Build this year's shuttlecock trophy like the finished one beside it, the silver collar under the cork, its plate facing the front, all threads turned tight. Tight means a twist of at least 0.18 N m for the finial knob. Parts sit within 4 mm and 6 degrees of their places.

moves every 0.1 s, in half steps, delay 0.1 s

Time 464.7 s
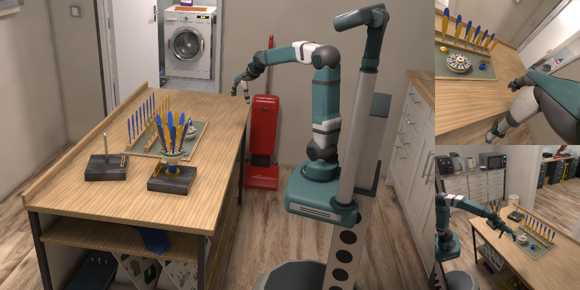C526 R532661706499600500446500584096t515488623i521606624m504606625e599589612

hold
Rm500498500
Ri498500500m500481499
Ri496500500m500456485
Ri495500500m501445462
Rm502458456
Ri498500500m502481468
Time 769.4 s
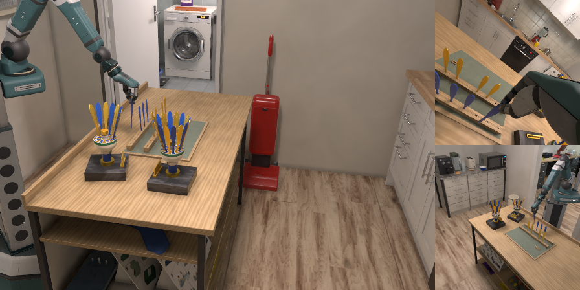C526 R410663692503600509595500470000t515539624i517551626m507544563e327542703

R481464452517534506500
R478466452517534506500
R478466452515534505500
R478466452515534505500
R480464453515534505500
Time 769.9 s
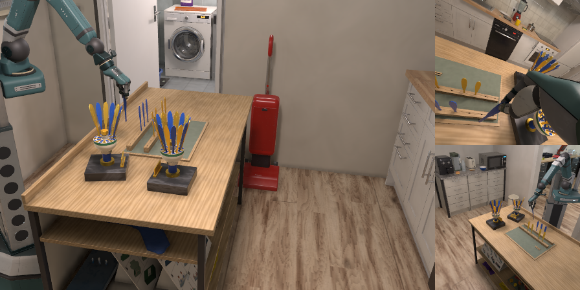C526 R404653681505597524581510442000t515539624i517551626m507545563e318538700

R480464453515534505500
R478466454515534505500
R477466456515534505500
R477466456515534505500
R478466454515536505500
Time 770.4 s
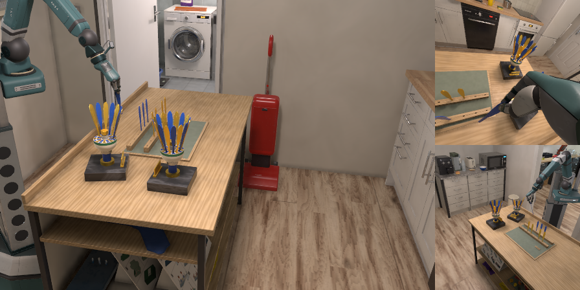C526 R399644670511593535558523422000t515539624i517551626m507545563e311535699

R478468457515536505500
R480466459514534506500
R480466459514534506500
R478468460514534506500
R478468460513536504500
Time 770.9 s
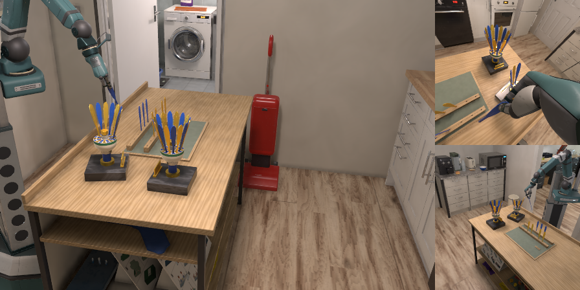C526 R394635659520588543529537412000t515539624i517551626m507545563e306533698

R478470460513536504500
R479470464513536504500
R479470464514536506500
R479472464514534506500
R481472466513534504500
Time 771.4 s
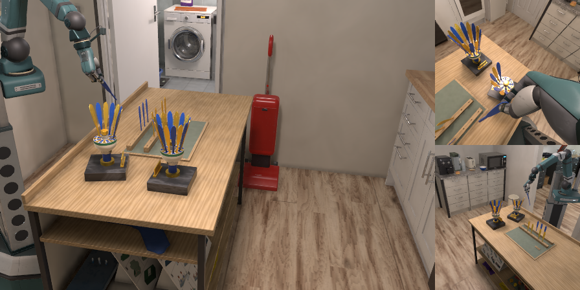C526 R389626650531583546498549413000t515539624i517551626m507545563e303532697

R482474467513536504500
R481476469513536507500
R481478469513536507500
R482478470511536506500
R484480471511536506500
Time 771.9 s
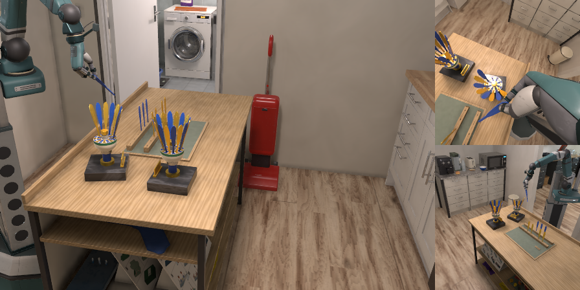C526 R384620641542580543468557425000t515539624i517551626m507545563e302533695

R484482474510534507500
R485486476511534509500
R486488477511536509500
R488492479510536507500
R488496481508536509500
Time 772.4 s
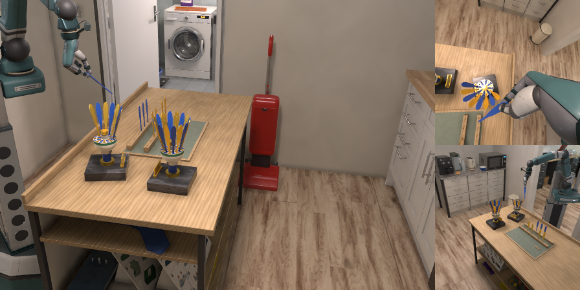C526 R380615634550579535442561446000t515539624i517551626m507545563e304534691

R488502484510536510500
R489506486510536510500
R492510489508536511500
R492514491508534511500
R493520493507534513500
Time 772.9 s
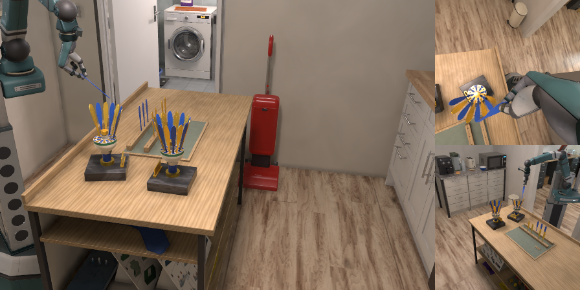C526 R377617630553581525423558474000t515539624i517551626m507545563e307536687

R492524494507536513500
R493528496505536514500
R493532498507534516500
R493536498505534517500
R494540497504534516500
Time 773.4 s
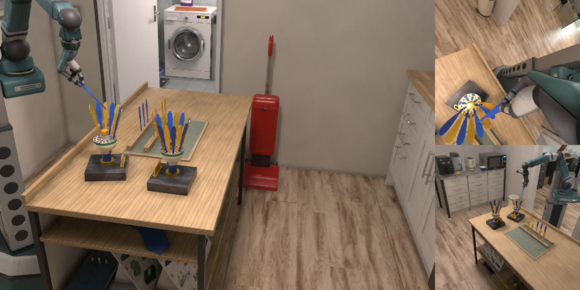C526 R375624629548587513412548505000t515539624i517551626m507545563e312539683

R492544497504534516500t502509498
R490548498503532517500
R492550500503528517500
R493550498501524513500
R496546499500514508500
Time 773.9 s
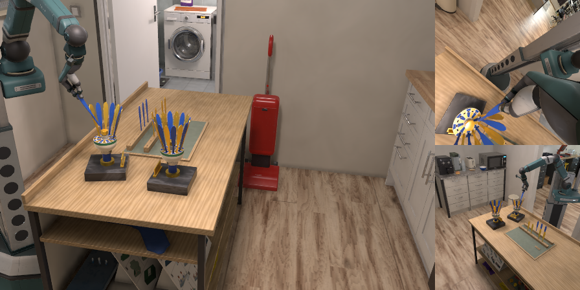C526 R373637628537593504411534532000t515539625i517552626m507545563e318545677

R497540500500506503500
R499524501
R500506500500500500500
hold
R500500500
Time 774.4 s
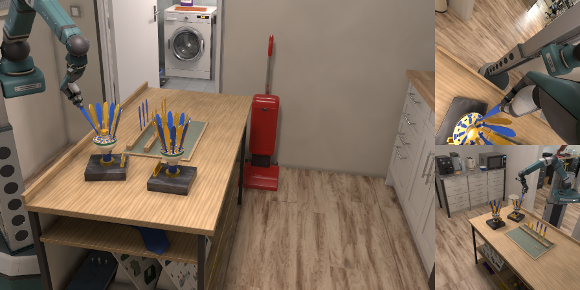C526 R372644627535594502412532536000t515539625i517552626m507545563e321548674

R499502501
R494508503
R490514501500502500500
hold
hold
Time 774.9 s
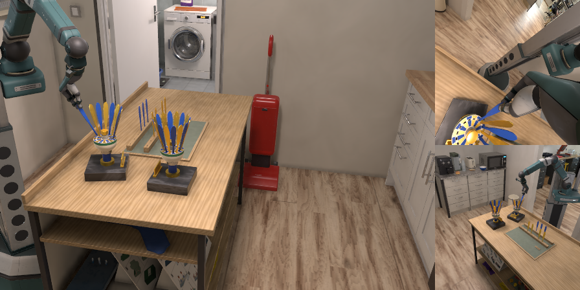C526 R371646627535594502413532537000t515539625i517552626m507545563e321548674

R500500500
hold
R500502500
R500508500
R499512501
R500510503
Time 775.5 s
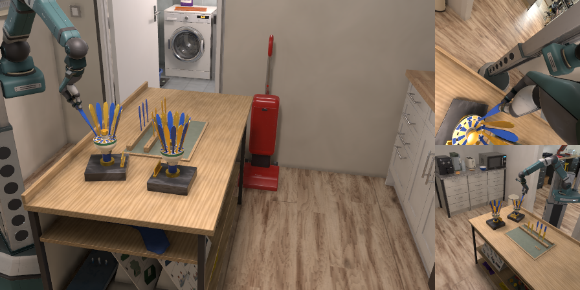C526 R371647627535594502413532537000t515539625i517552626m507545563e321548674

R503506503
R508502509500496500500
R515500513500494500500
R522500517500494500500
R524502516500494500500
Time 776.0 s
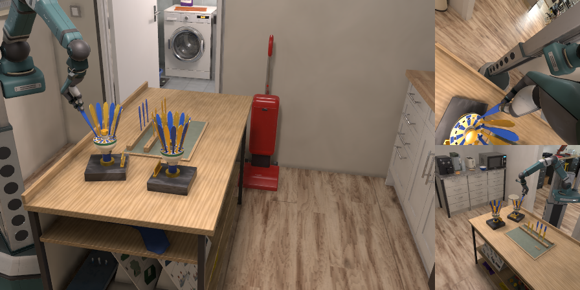C526 R372648629535594502412532535000t515539625i517552626m507545563e322549674

R521506507
R514510500500498500500
hold
R500502497
hold
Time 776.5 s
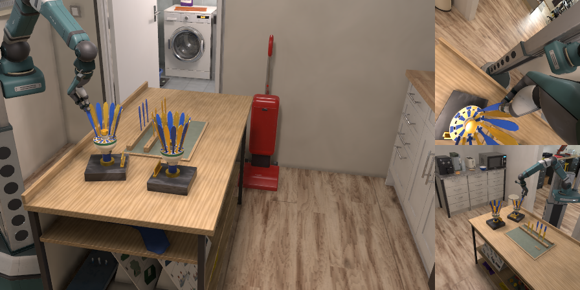C526 R377650631534594503411531532000t515539625i517552626m507545563e325550675

hold
Rt502506498i501494498
Rt500502499i500498499
Rt500499500i500501500
Rt500497500i500503500
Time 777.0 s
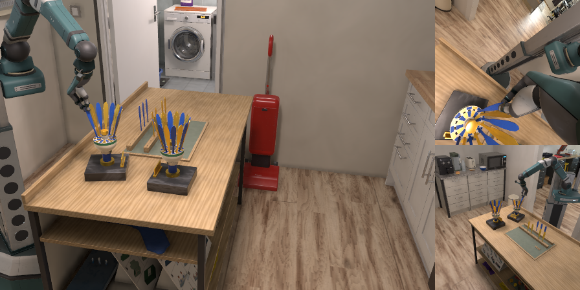C526 R377650631534594503411531532000t515538625i516552626m507545563e325550674

Rt500495500i499505500
Rt500491499i499510499m500498503
Rt500495500i499508500m500497505
Rt500498500m500500506
R499498501i500501500m500500504
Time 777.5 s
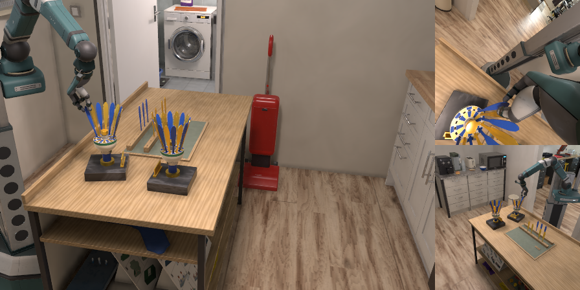C526 R377650631534594503411531532006t515531624i516561625m507542567e325550674

R493482501
R489466505m500500502
R488462514500494497500m500500502
R495468524499484493500t500498500i500502500m500500502
R507482530500476489500m500500502
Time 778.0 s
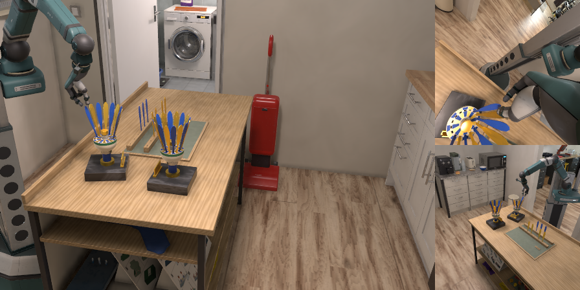C526 R375643633536593504410533529006t515532625i516562625m507543571e322547677

R515496536499470487500m500500502
R522504537499466487500i499501500m500500502
R522506537499464487500m499500502
R521506536497464486500
R521506533497464486500m500501501
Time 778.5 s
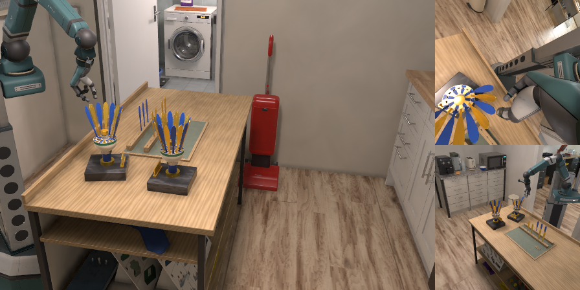C526 R380643643544589515410544502009t515530624i515564625m506543574e319542684

R523508533497464486500
R523510533496466487500
R523508533496466487500
R522508532496464487500
R525508532496464487500
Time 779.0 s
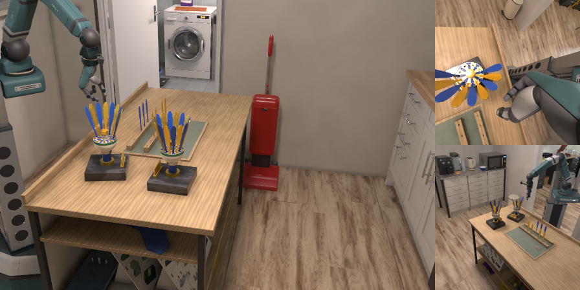C526 R387645653548583528421554473009t515530624i515564625m507544574e318540689

R525508532496466487500
R523508533496466490500
R523508533495464489500
R526510533495464489500
R525510532495464489500
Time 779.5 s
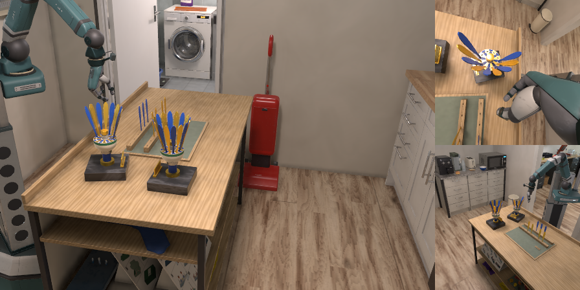C526 R393647662545580540441560447009t515530624i515564625m507544574e318539692

R526510533495466489500
R526508533493466490500
R526508536493464490500
R526510536492464489500
R526510536492466489500
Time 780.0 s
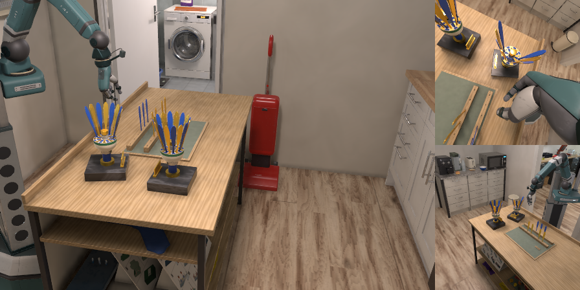C526 R400649671538579549467561428009t515530624i515564625m507544574e320539695

R528508534492466489500
R526510536490466490500
R526510536490464490500
R528510537490464490500
R529510539490466490500
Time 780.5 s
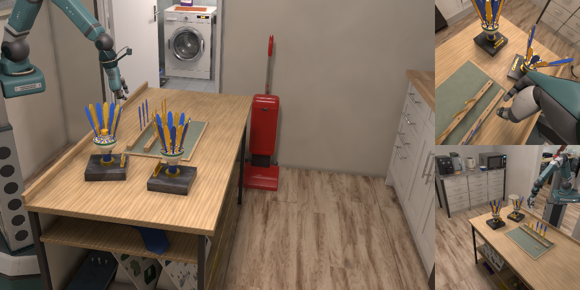C526 R407652680528580554499556417009t515530624i515564625m507544574e322540698

R529510539490466490500
R528510540490466490500
R528510540490466490500
R529512542489466491500
R529512542489466491500
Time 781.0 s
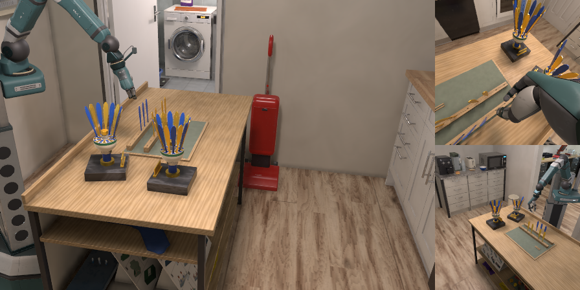C526 R414655691518583553530547417009t515530624i515564625m507544574e326542701

R529510542487466490500
R527510543487466490500
R527510546487466490500
R529512544487466490500
R527512546487466490500
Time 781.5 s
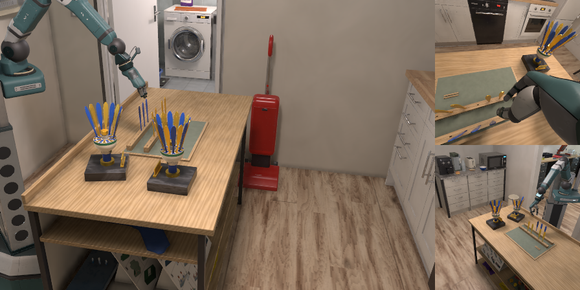C526 R422658702509587548559534427009t515530624i515564625m507544574e331545704

R529512547487466490500
R529512547487468490500
R529512547486468491500
R529510547486466491500
R527510549485466490500
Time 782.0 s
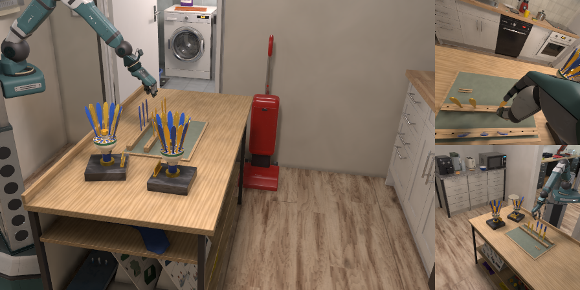C526 R429662713502592538582520446009t515530624i515564625m507544574e336549708

R526508550486468488500
R526508550486468488500
R526510550485468490500
R525514549486468491500
R522516546486472491500
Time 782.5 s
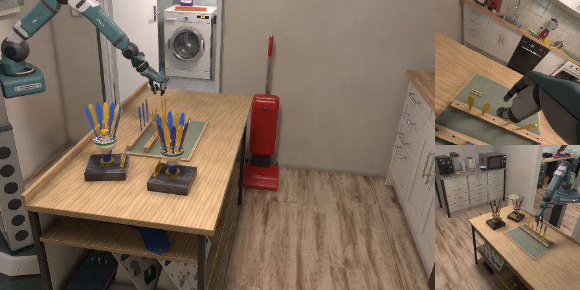C526 R436664725501597525596506472009t515530624i515564625m507544574e341553713

R515528533490480493500
R508536520496488496500
R504526510499496499500
hold
R500500500500500500500
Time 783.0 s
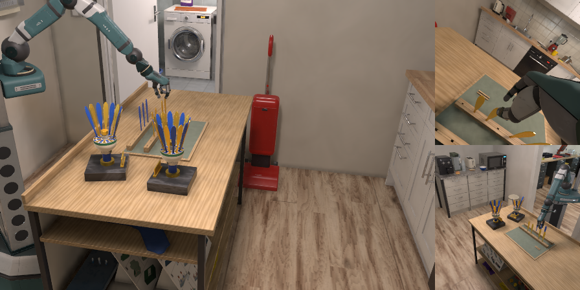C526 R440671731502598519599501484009t515530624i515564625m507544574e346558717

hold
R499502499
R497514500499498496500
R496526501497496491500t500501500
R496528501497496494500t501505499i501496499m500500499
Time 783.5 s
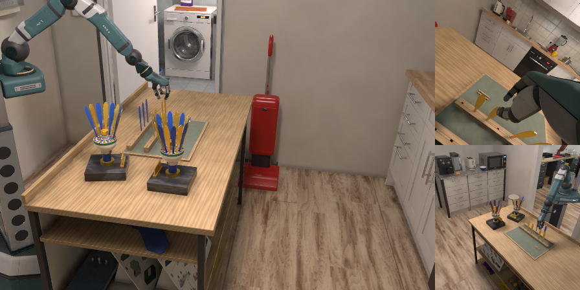C526 R439673731504598518599499485009t515530624i515564625m507544574e346559717

R499522501t500502500i500498500m499500500
R500520500t500503499i500497499m500500499
R500518500t500506499i500495499m500500497
R500512500t500501500i500501500m500500501
Rt500503499i500498500m500500499
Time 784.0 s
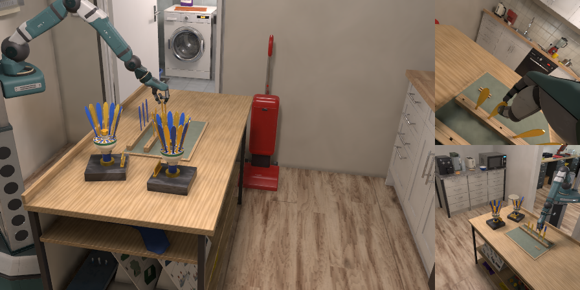C526 R439679731505598517599497487001t516535624i516559624m506544572e349562717

Rt500496501i500502501m500500502
Rt500502501i500498501
Ri500498501
Rt500504500i500496500
Rt500505500i501495500
Rt500505500i501495500
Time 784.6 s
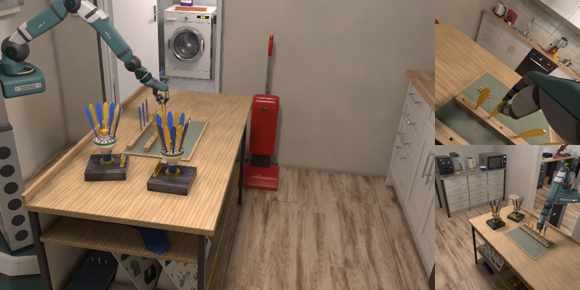C526 R439679731505598517599497487000t516537625i516558626m506544574e349562717

Ri501495500
Rt499502500
Rt500505498i501495498m500500499
Rt500509497i501493497m500500497
hold
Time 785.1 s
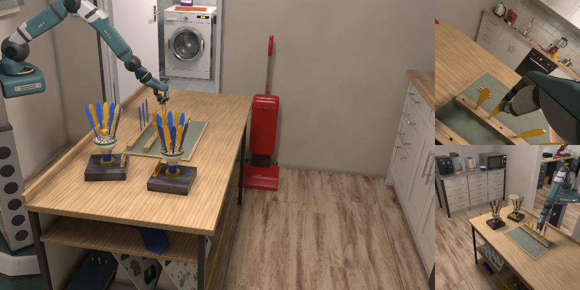C526 R439679731505598517599497487000t515540625i517554626m506544574e349562717

Rt501509497i501492497m500500497
R500496500i501491497m500500497
R500480500m500500497
R499460499m500500497
R496452490503504500500
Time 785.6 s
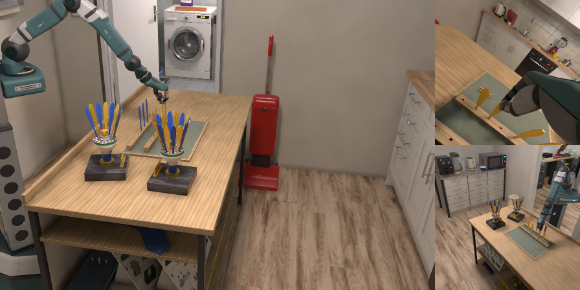C526 R439677731505598517599497487000t515542624i516554626m506544569e348561717

R492452477506510500500m500500497
R485468459510520502500
R478484443514528503500
R473494434515532505500m500500497
R470494432515534505500
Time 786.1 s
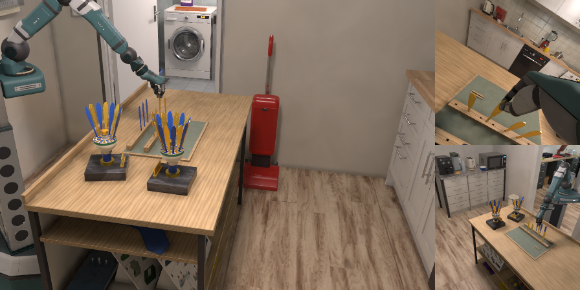C526 R436668723508597523596499473000t515541624i516554626m507544566e342554713

R466494430518536505500
R466494430517536503500
R463494433515534505500
R462490434515534505500
R459490434515534505500
